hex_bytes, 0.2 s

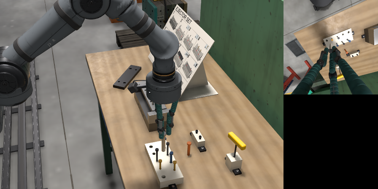R 49 767 926, 0 100 1, -59 -1 81, 17. Base. Camera 966, -1 56 83, 100 2 0

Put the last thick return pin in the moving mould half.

6C59D87DA80980891EE98800800800
